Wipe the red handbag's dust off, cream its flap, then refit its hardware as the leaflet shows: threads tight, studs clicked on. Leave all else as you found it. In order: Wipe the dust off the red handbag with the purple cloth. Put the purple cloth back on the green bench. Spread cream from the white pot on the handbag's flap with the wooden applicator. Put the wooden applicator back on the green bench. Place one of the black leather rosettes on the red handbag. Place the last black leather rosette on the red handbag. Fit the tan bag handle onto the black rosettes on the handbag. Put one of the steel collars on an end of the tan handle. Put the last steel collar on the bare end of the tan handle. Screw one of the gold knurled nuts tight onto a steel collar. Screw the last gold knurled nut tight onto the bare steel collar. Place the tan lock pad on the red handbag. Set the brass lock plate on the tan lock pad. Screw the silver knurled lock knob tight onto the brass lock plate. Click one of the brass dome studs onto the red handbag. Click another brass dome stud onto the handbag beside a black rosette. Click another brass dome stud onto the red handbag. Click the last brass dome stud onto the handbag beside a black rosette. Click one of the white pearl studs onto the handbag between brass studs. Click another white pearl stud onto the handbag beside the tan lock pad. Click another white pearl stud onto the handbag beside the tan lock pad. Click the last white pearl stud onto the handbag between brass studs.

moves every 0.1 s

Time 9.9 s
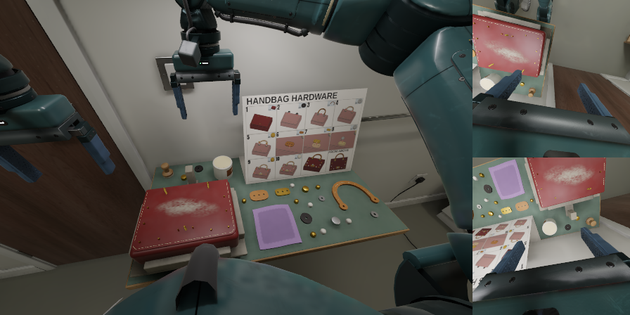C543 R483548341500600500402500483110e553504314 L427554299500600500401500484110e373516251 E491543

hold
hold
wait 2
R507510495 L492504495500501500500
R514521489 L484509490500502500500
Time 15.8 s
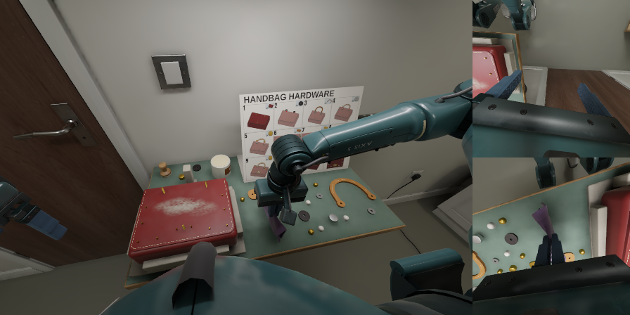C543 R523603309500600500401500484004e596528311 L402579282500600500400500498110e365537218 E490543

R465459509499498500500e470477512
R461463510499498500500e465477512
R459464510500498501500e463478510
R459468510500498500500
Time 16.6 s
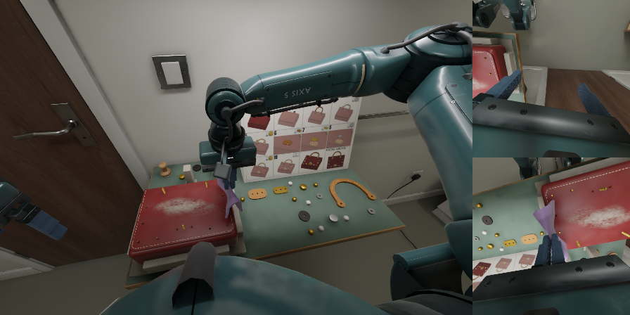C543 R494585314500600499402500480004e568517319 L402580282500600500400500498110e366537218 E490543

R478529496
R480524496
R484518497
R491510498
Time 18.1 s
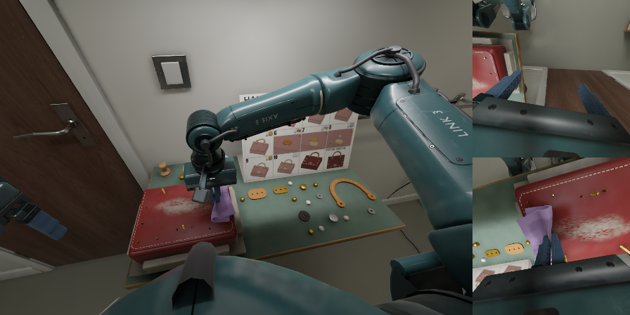C543 R485596312500600499402500480004e557523322 L402580282500600500400500498110e366537218 E490543

R490501498
R479502496
R471502495
R468501494
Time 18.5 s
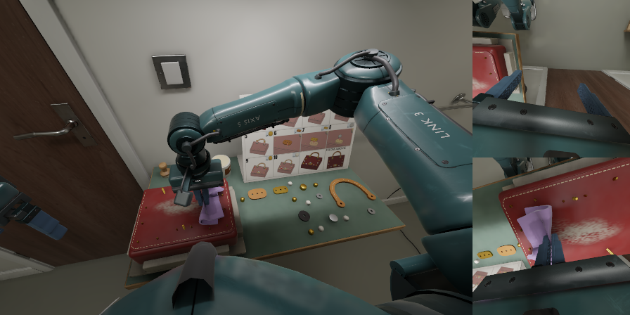C543 R478596311500600499402500480004e550524322 L402580282500600500400500498110e366537218 E490543

R466501494
R466502494501500501500
R466502494
R466502494
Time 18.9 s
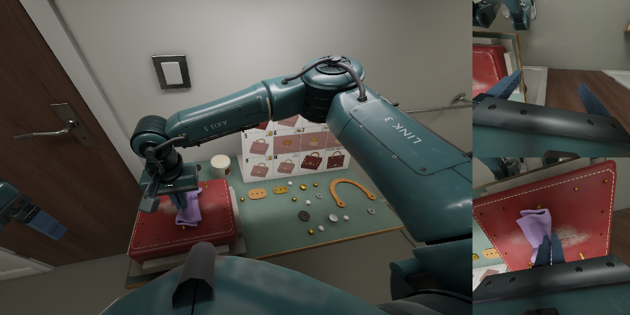C543 R462597307500600500402500480004e536526320 L402580282500600500400500498110e365537218 E490543

R466502494
R466502494
R467502494
R469502494
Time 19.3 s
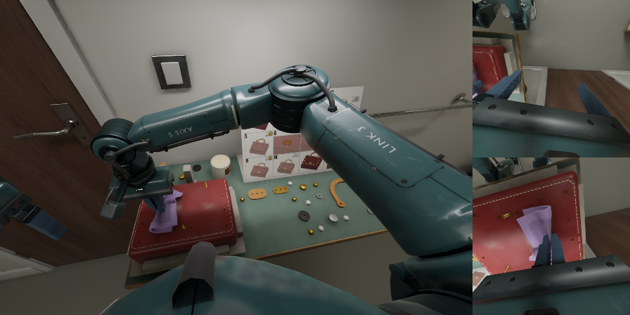C543 R448597305500600499402500481004e523528316 L402580282500600500400500498110e365537218 E490543

hold
R499502500
R516502504
R528502506
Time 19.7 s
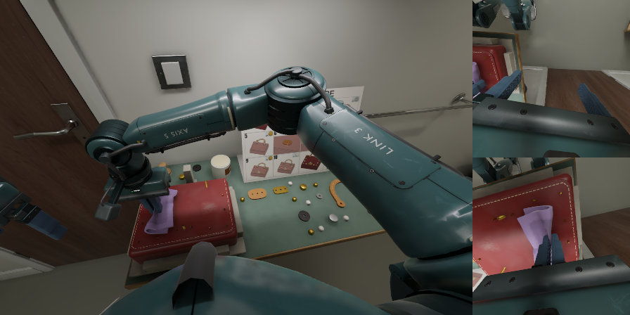C543 R450597305499600500402499480004e522529315 L402580282500600500400500498110e366537218 E490543

R534502507
R535502507
R535503507
R535503508
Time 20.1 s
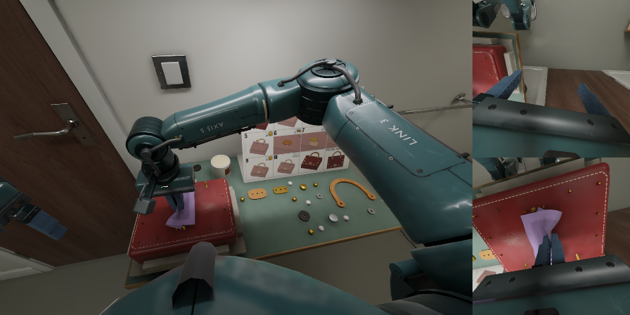C543 R463597308499600500402499480004e535527320 L402580282500600500400500498110e366537218 E490543

R535502507
R535502507
R536503507
R535502507
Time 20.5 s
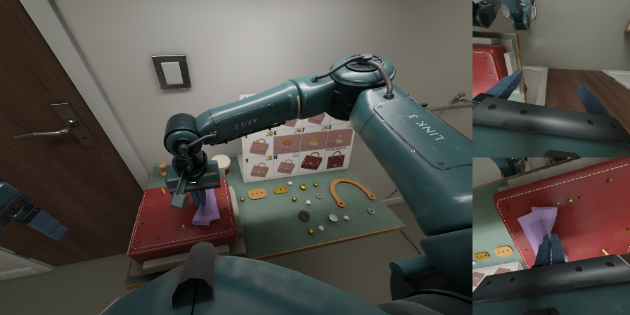C543 R475597310499600500402499480004e549526322 L402580282500600500400500498110e366537218 E490543

R531502506
R526503505
R516503503
hold
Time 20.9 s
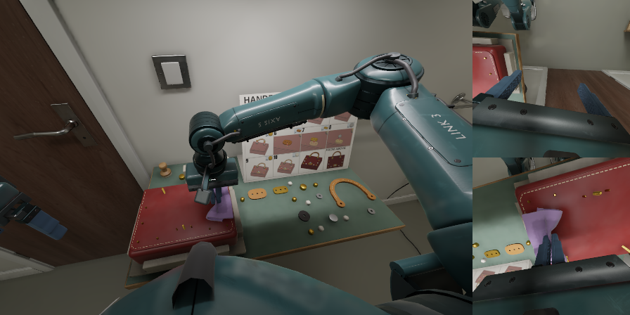C543 R485597312499600500402499480004e559526322 L402580282500600500400500498110e366537218 E490543

hold
hold
R502487501
R505474500
R518477498
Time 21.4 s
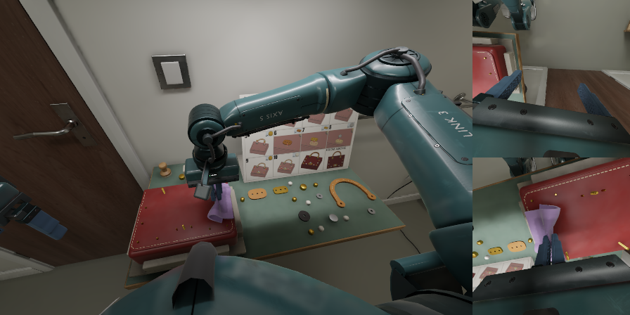C543 R486592312500600500402500480004e560523321 L402580282500600500400500498110e366537218 E490543

R533491495
R544508494500501500500
R548521493499502499500e544507491
R549527493499502499500
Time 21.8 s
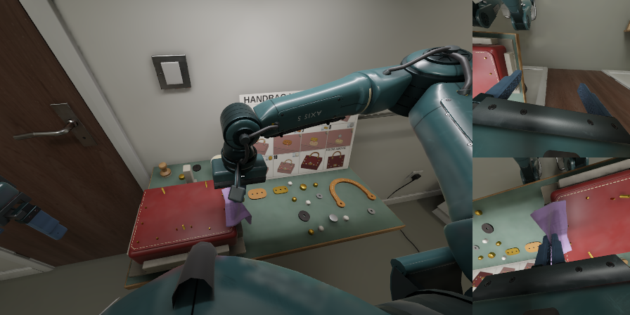C543 R500592310499600500402499481004e576523319 L402579282500600500400500498110e365537218 E490543

R548528494500501499500
R542527495500501499500
R536525496500501499500
R528521499
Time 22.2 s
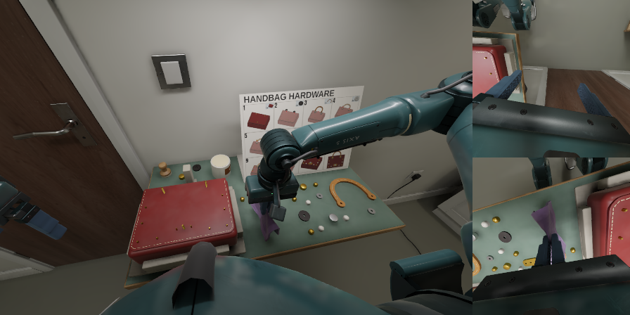C543 R519603308500600499401500483004e593529313 L402579282500600500400500498110e365537218 E490543

R523520500
R520519500
R519519501
R518518502
